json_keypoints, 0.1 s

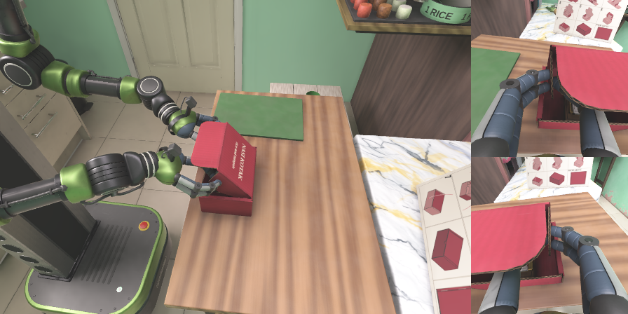R 535 -3 123, 93 -1 -37, -1 -100 0, 0, tips 0 -7 143, 12 8 146, -12 8 142. L 532 153 122, 94 1 -35, 1 -100 1, 0, tips 0 10 143, 12 -6 144, -12 -5 145. Base. Camera 641 -389 663, -9 65 -75, 99 13 -1
{"right": {"points": [423.3, -2.5, 167.9, 534.6, 6.9, 123.0, 534.5, -13.1, 122.9], "thumb": [0.0, -7.3, 142.8], "index": [11.5, 7.7, 145.9], "middle": [-11.5, 8.4, 142.4]}, "left": {"points": [419.3, 151.6, 164.2, 531.9, 142.6, 122.3, 531.6, 162.6, 122.1], "thumb": [0.0, 9.8, 143.4], "index": [11.5, -5.6, 143.9], "middle": [-11.5, -5.1, 144.8]}, "base": [0.0, 0.0, 0.000]}

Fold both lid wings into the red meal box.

{"right": {"points": [417.9, -14.6, 138.9, 531.7, 4.7, 104.6, 533.3, -15.3, 104.6], "thumb": [0.0, 7.7, 134.7], "index": [11.5, -17.3, 132.9], "middle": [-11.5, 8.3, 141.9]}, "left": {"points": [408.4, 148.4, 133.5, 524.8, 139.8, 104.0, 524.6, 159.8, 104.0], "thumb": [0.0, -5.8, 135.4], "index": [11.5, 17.4, 131.9], "middle": [-11.5, -3.1, 143.8]}, "base": [0.1, 0.1, 0.000]}
